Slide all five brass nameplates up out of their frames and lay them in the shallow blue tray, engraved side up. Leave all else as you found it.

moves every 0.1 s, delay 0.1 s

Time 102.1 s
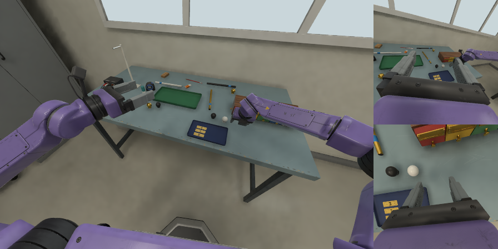C548 R580622370516587547595500468064e616558273 L466554341568507573573495432094e369580249

R577489509514500495500
R577490509514500495500
R577491509514500495500
R577492509514500495500
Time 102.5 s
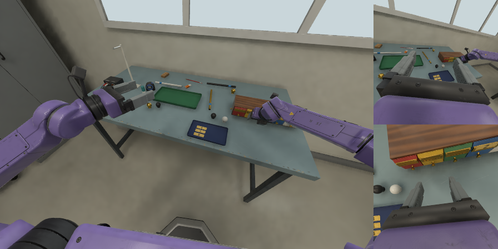C548 R604619373520578559595500468064e625561263 L466554341568507573573495432094e369580249

R576494510514500495500
R569495510513500495500
R561497510511500496500
R547499509509500497500
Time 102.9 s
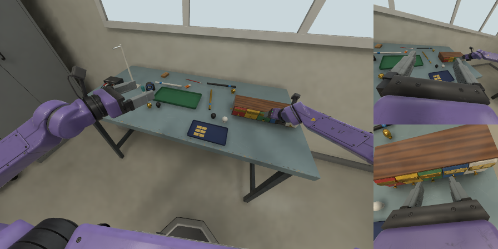C548 R626617376523568570595500468064e629564256 L466554341568507573573495432094e369580249

R534500509507500498500
R521501507
R512502505e500507502
hold
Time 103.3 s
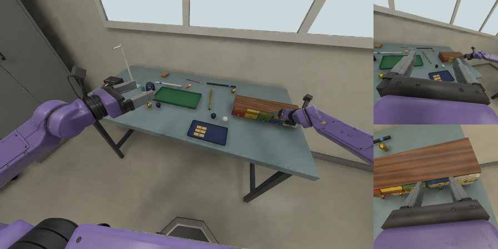C548 R637618378524562574595500469064e629566256 L466554341568507573573495432094e369580249

hold
hold
hold
hold
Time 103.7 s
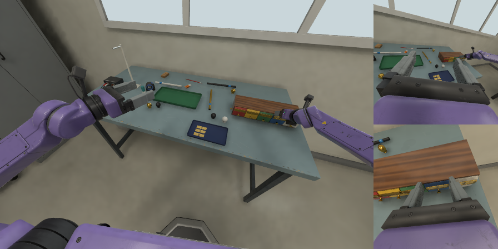C548 R638618379525562575595500468064e629567256 L466554341568507573573495432094e369580249

R501505504501501499500
R503510508
R503512509
R502510507
R501506504
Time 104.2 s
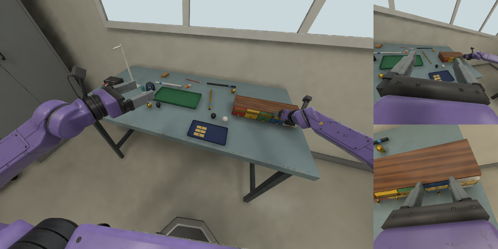C548 R639620381526561575595500468064e628568258 L466554341568507573573495432094e369580249

hold
hold
R500502500500500500488
hold
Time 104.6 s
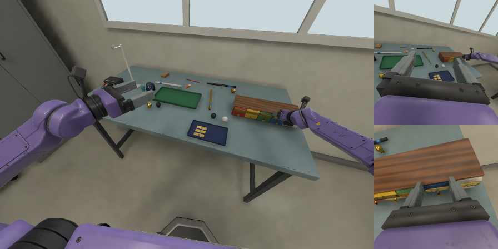C548 R639621382526561575595500468064e628568259 L466554341568507573573495432094e369580250

hold
hold
hold
R500502500499499500493
hold
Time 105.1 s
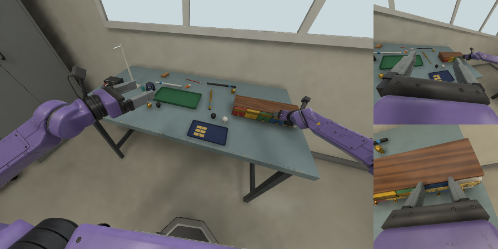C548 R639621381526561575595500467059e628568259 L466554341568507573573495432094e369580250

hold
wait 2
R500499500
R500495500
R500491500
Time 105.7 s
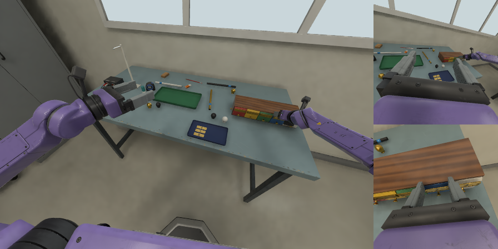C548 R639621381525561575595500468059e628568258 L466554341568507573573495432094e369580249

R500486500
R500484500
R498484499
R491484496498501501500
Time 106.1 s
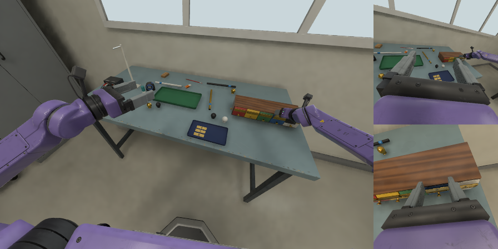C548 R639617381525561575595500468059e628567258 L466554341568507573573495432094e369580250

R480486492496500501500
R463489489493501502500
R447493487490500503500
R435498488488500504500
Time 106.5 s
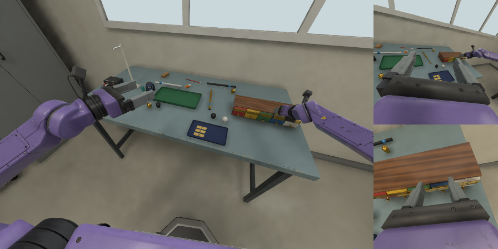C548 R630613379525566571595500468059e628564257 L466553341568507573573495432094e369580250

R428502488487500505500
R424506490486500505500
R423508490486500505500
R423510490486500504500
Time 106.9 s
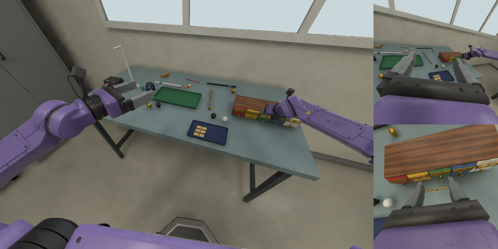C548 R608614375521576561595500468059e624559263 L466554341568507573573495432094e369580249

R423511490486500504500
R424512491487500505500
R424514492487500505500
R424516492487500505500
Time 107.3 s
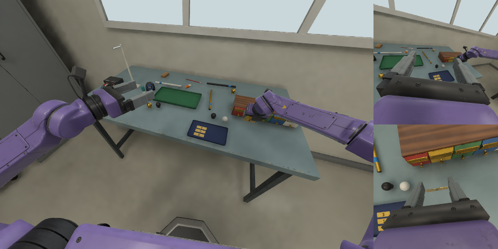C548 R584618372517585550595500468059e616556273 L466554341568507573573495432094e369580249

R424517492486500505500
R424518492486500505500
R426520493487500504500
R434521494488500504500
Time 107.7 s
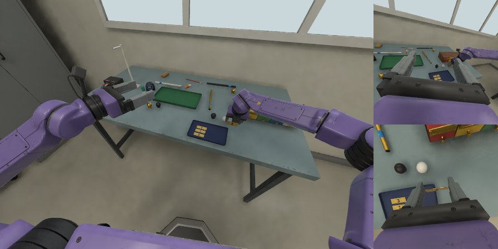C548 R561623370513592536595500467059e603556284 L466554341568507573573495432094e369580249

R444521494490500503500
R461519496493500503500
R475516497495500502500
hold
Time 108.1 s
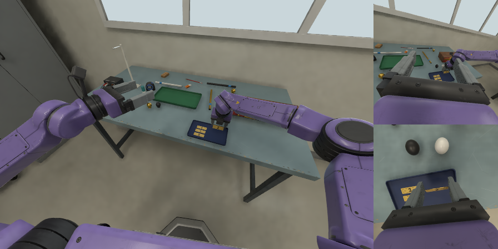C548 R546630369510596528594499467059e593559291 L466554341568507573573495432094e369580249

R495505499
hold
hold
hold
R501509500494499503500
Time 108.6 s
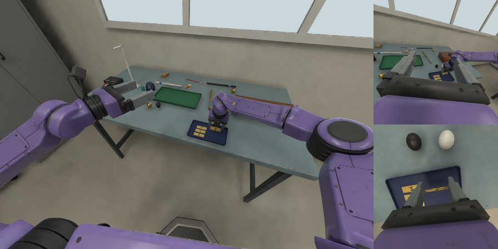C548 R544631369510596526594499467059e591559291 L466554341568507573573495432094e369580249

R502518501489499505500
R503522503487499505500
R503519505488500505500
R502513505492500503500
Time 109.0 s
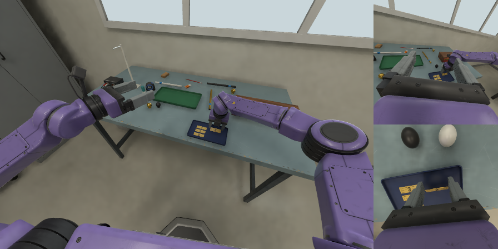C548 R545636369506598517595500468059e588564293 L466554341568507573573495432094e369580249

R501508503494500502510
R501506502497500501505
hold
hold
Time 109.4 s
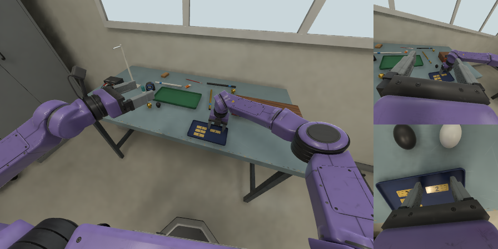C548 R545638370503599510595500468064e586566295 L466554341568507573573495432094e369580249

R500500500
hold
hold
hold
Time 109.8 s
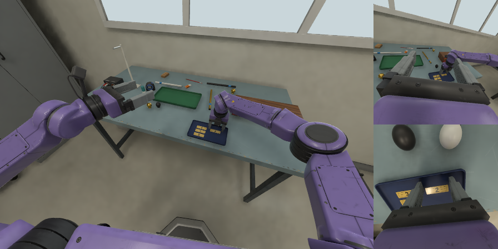C548 R545639370503599510595500468064e586566295 L466554341568507573573495432094e369580249

R502494500501500499500
R505486500503500499500
R516476499506500498500
R528469499508500497500
R545468499510500497500
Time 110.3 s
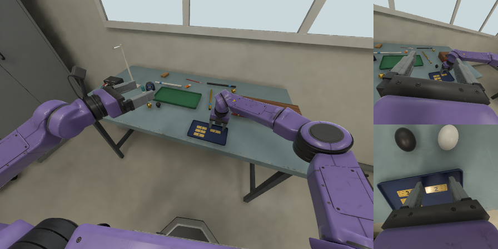C548 R548634370504599513595500468064e590562292 L466554341568507573573495432094e369580249

R557469499512500496500
R566474499513500496500
R570477499513500495500
R572481499513500495500
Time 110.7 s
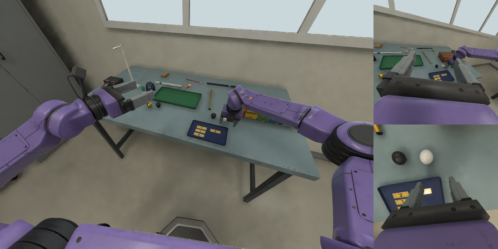C548 R565625370508596526595500468064e604557283 L466554341568507573573495432094e369580249

R573484499514500495500e544502462
R574487499514500495500
R575489499514500495500
R575490499514500495500
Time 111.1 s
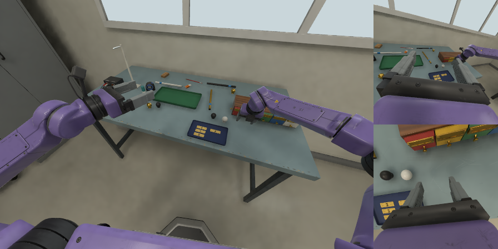C548 R587620370513591540595500468064e618558272 L466554341568507573573495432094e369580249

R575492499514500495500
R574493499514500495500
R575495500514500495500
R575496501514500495500
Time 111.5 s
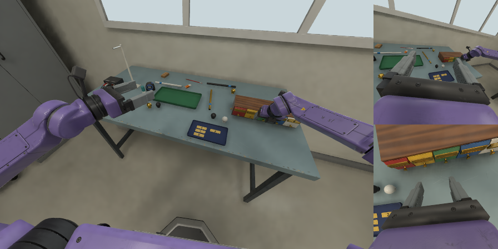C548 R611617370518583553595500468064e627561260 L466554341568507573573495432094e369580249

R575497501514501496500
R575498501514501495500
R574499502514501495500
R568501503513500495500
